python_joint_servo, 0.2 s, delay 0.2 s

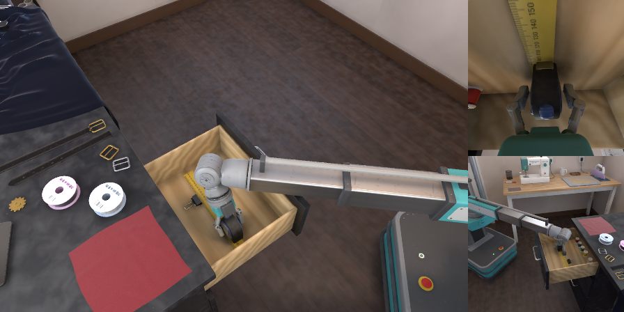R joints -2 198 198 21 -107 51, 865 93 31, -31 33 -89, -72 -70 0, 54. Torso joints 273. Camera 773 474 905, 12 -58 -81, -99 -17 -2
arm.servo_j([-0.033, 0.198, 0.198, 0.362, -1.876, 0.890])
arm.gripper.move(0.054)
torso.move(0.273)

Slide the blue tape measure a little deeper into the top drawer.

arm.servo_j([-0.037, 0.197, 0.197, 0.365, -1.876, 0.894])
